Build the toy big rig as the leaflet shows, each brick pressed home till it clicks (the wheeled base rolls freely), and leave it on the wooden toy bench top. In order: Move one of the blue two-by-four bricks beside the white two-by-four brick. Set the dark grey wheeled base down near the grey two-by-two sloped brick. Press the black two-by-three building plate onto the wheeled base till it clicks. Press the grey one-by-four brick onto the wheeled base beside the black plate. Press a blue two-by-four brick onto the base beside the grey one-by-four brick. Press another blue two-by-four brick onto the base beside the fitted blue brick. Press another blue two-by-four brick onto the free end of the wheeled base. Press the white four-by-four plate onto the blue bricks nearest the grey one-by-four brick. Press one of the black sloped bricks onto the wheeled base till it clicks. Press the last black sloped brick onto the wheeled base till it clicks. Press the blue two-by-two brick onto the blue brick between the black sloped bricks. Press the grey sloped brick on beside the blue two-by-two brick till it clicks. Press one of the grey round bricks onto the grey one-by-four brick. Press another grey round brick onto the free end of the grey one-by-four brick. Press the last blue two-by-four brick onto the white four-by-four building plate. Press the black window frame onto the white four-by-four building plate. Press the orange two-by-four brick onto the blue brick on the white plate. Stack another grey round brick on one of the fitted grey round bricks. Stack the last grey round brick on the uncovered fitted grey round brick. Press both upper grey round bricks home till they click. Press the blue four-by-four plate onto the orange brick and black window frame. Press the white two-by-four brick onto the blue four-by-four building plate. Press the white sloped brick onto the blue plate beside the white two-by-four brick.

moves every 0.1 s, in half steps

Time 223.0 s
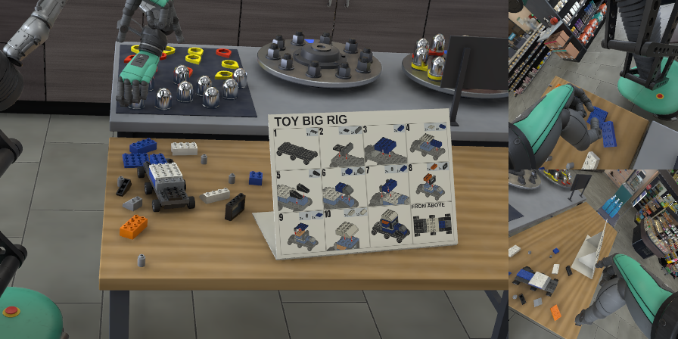C527 R456637657500600500598500521072t515488623i515606624m506543574r490540566l479539559e392639597 L437709739500600500544500590005t518468606i518439608m507457574r490459566l478461560e393633811

B483542480
B484539482
B485535484
B487530485
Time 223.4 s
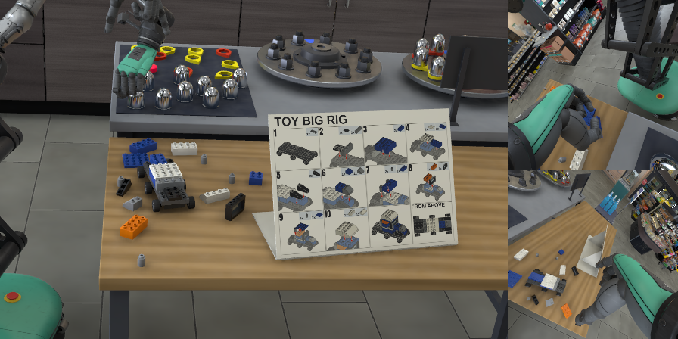C527 R448637668500600500599500516072t515488623i515606624m506543574r490540566l479539559e381639611 L434709751500600500549500587005t518468606i518439608m507457574r490459566l478461560e394633825

B489525488
B492520490
B494515493
B496509495
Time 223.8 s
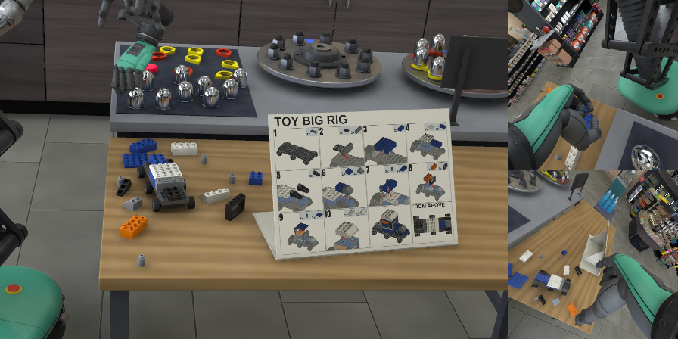C527 R444637674500600500599500513072t515488623i515606624m506543574r490540566l479539559e376639619 L433709757500600500552500586005t518468606i518439608m507457574r490459566l478461560e395633832

hold
hold
hold
hold
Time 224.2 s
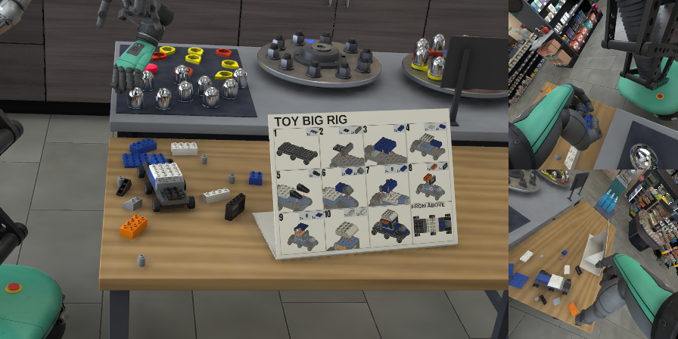C527 R444637673499600500599500512072t515488623i515606624m506543574r490540566l479539559e375639620 L433709757500600500552500586005t518468606i518439608m507457574r490459566l478461560e395633833

hold
hold
hold
hold
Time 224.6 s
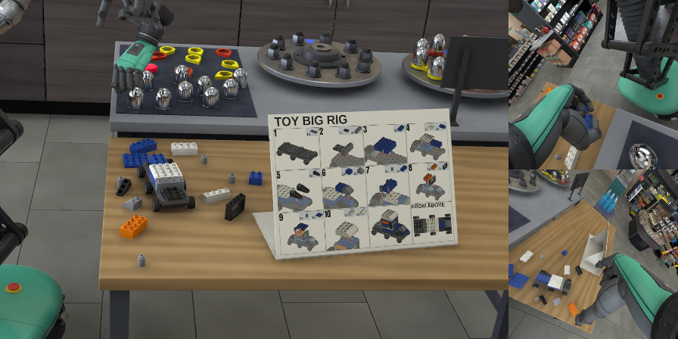C527 R444637674499600500599501512072t515488623i515606624m506543574r490540566l479539559e375639620 L433709757500600500552500586005t518468606i518439608m507457574r490459566l478461560e395633833

hold
hold
hold
hold
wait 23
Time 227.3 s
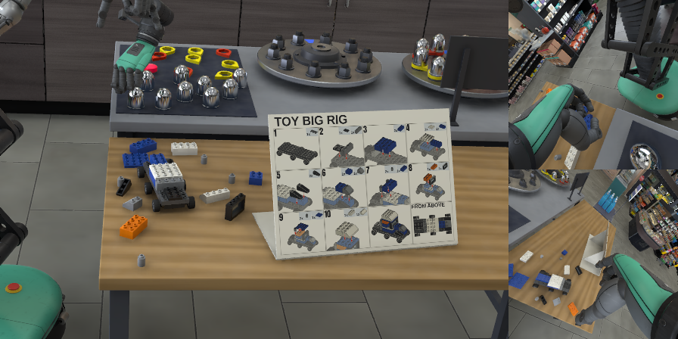C527 R444637674499600500599501512072t515488623i515606624m506543574r490540566l479539559e375639620 L433709757500600500552500586005t518468606i518439608m507457574r490459566l478461560e395633833

R496512501503502498500t500509502i500497501
R493528500508504497500t500515502i500492502
R490548499512506497500t500517501i500488501
R490564499518510495500t500512500i500485501
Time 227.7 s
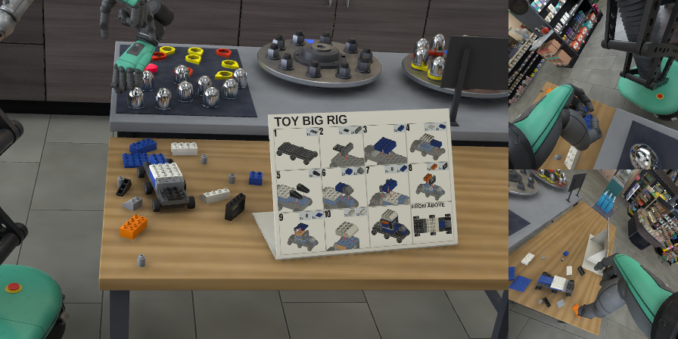C527 R442644674502600507600498509051t515503625i515595626m506543574r490540566l479539559e372643618 L433709757500600500552500586005t518468606i518439608m507457574r490459566l478461560e395633833

R492578498523512494500t500510500i500489500
R492588498523512494500t500512500i500488500
R491592497524512493500t500516500i500488500
R492592498526512495500i500489500
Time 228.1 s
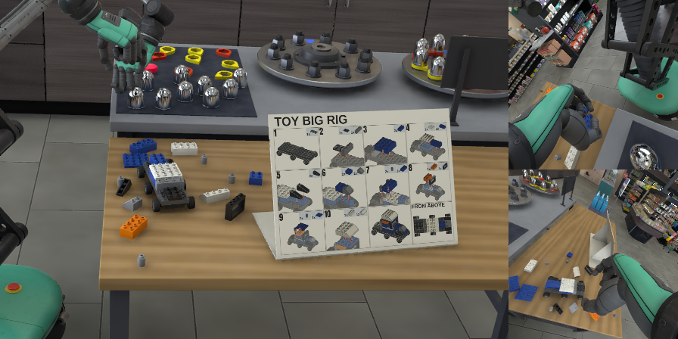C527 R441662674507597523600493499029t515518625i515580626m506543574r490540566l479539559e359655612 L433709757500600500552500586005t518468606i518439608m507457574r490459566l478461560e395633833

R492592498526512495500t500509500i500488500
R493592497526512495500t500507500i500488500
R493592497527512497500t500501499i500496499m500500499
R495592496525512498500t500499500i500498500m500501500e441520491
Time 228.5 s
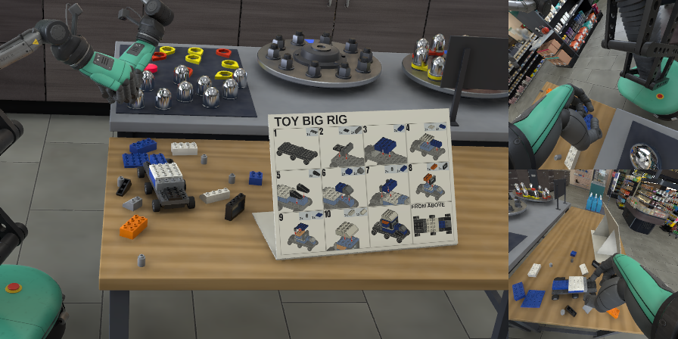C527 R439681675512591540599492489017t515525624i515570625m506543574r490540566l479539559e344662609 L433709757500600500552500586005t518468606i518439608m507457574r490459566l478461560e395633833

R496594498525512498500t500499500i500499500m500500501e447518497
R496594498525512498500t500505499i500494499m500500499
R496594498525510498500t500501500i499498500m500499500
R496594498526510499500t501502500i500498500
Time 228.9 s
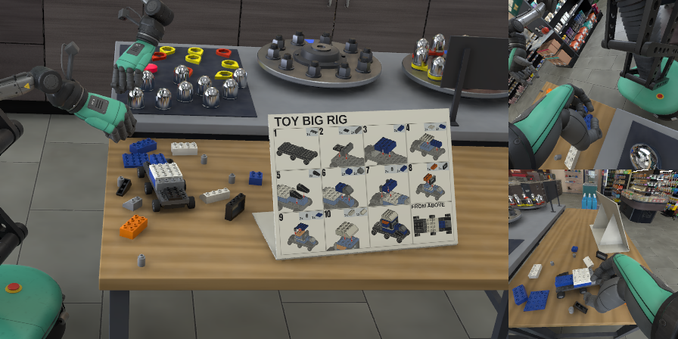C527 R439701675517582555598494480014t515526624i515567625m506543574r490540566l479539559e334666610 L433709757500600500552500586005t518468606i518439608m507457574r490459566l478461560e395633833

R498594497528510498500t501505499i501495499m500500499r500500499l500500499
R498592497526510499500t501500500i500499500m500501500r499500500l500500501
R498586497523510499500t500504499i500495499m500501499r500500499l500500499
R499574498522508500500t499498501i499502501m500500501r500500501l500500501
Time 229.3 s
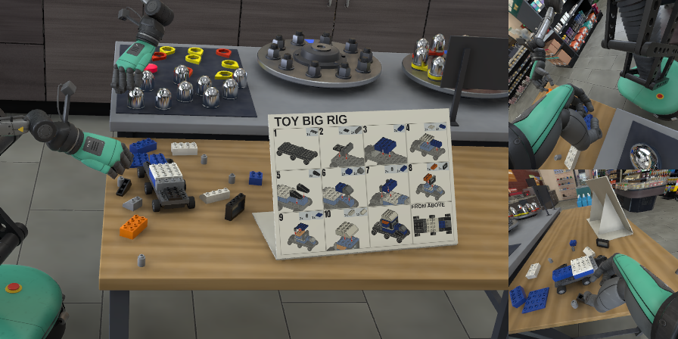C527 R438719675521570568596498472010t516529623i515564625m506544573r490540565l479539559e328673613 L433709757500600500552500586005t518468606i518439608m507457574r490459566l478461560e395633833

R499556498516506499500t500502500i500498500r501500500l501500500
R499536498510504501500t500498501i500503501r500500501l500500501
R499518498i500502500
hold
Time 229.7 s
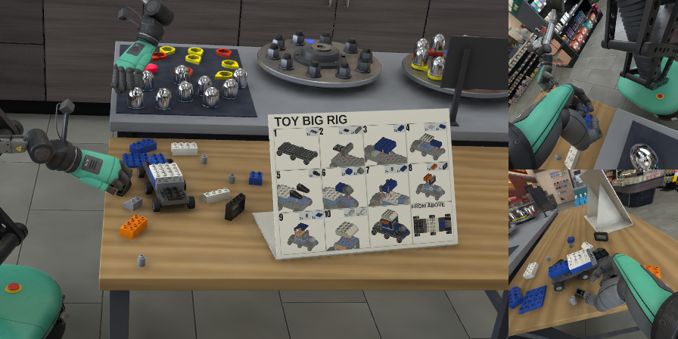C527 R438725675523566572595500470012t515527624i516566625m506543574r490540566l478539560e328675615 L433709757500600500552500586005t518468606i518439608m507457574r490459566l478461560e395633833

hold
hold
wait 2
R502508511
R504516521
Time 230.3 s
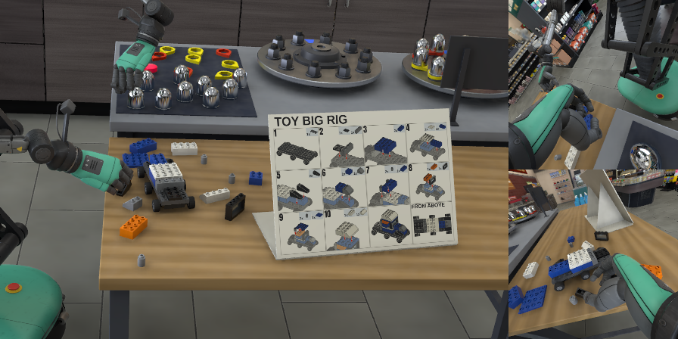C527 R438726676523566572595500470013t515527624i515567625m506543574r490540566l478539560e328676616 L433709757500600500552500586005t518468606i518439608m507457574r490459566l478461560e395633833

R505526526502502499500
R505530526
R504536524
R503534519
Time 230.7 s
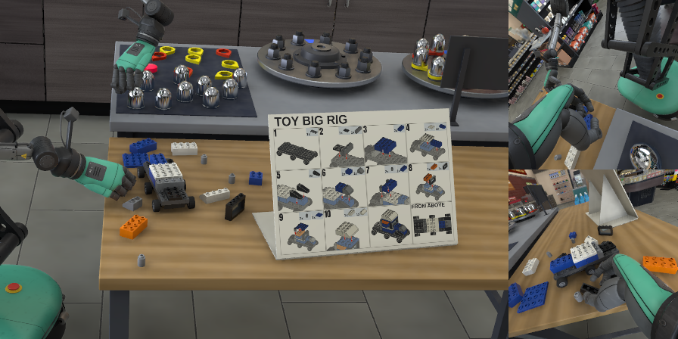C527 R439733681523565572595500469013t515527624i515567625m506543574r490540566l478539560e329682621 L433709757500600500552500586005t518468606i518439608m507457574r490459566l478461560e395633833

R502530513
R503520508
R501510504
hold
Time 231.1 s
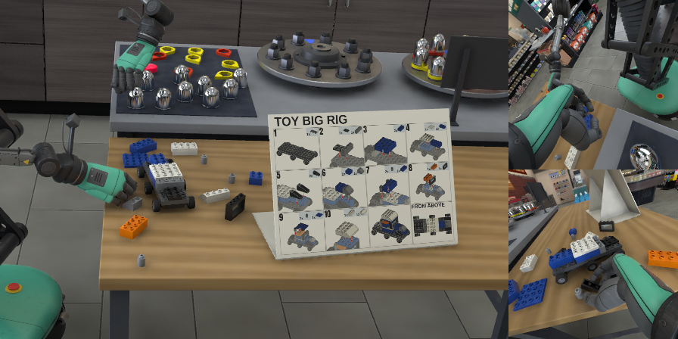C527 R440737683524565572595500469013t515527624i515567625m506543574r490540566l478539560e330684624 L433709757500600500552500586005t518468606i518439608m507457574r490459566l478461560e395633833

hold
R500500500t500503500i500498500
Rt500505500i500496500
Rt500505500
Rt500505500i500496500
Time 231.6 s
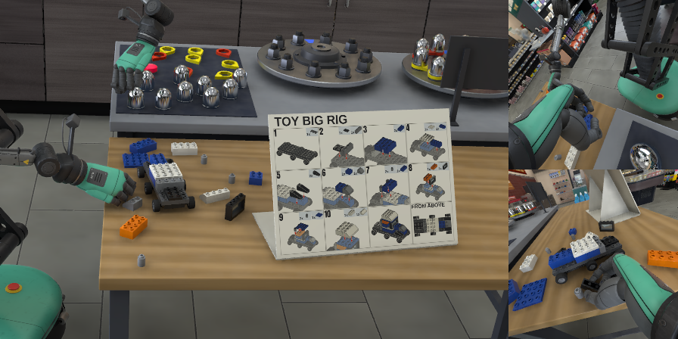C527 R440737683524565572595500469007t515532624i516563625m506543574r490540566l478539560e330684624 L433709757500600500552500586005t518468606i518439608m507457574r490459566l478461560e395633833

Rt500504500i500496500
Rt499504500i500496500
Rt500501500i500499500
Rt500505498i500495498m500500499r500500499l501500499
Rt501507497i501493497m500500497r500500497l501500497
